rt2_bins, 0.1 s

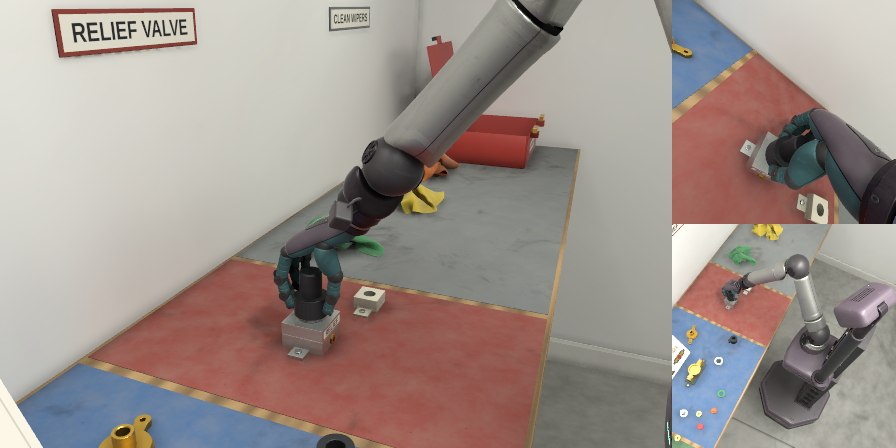R 603 -39 66, -1 1 -100, 99 11 -1, 41, tips 16 19 124, 21 74 125, 4 75 125, -13 68 122, -28 70 109. Camera 201 578 461, 47 -81 -35, -86 -50 0

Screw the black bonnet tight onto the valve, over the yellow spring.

0 128 128 128 128 127 109 186 128 128 128 128 128 128 128 128 128 128 128 128 128 128 128
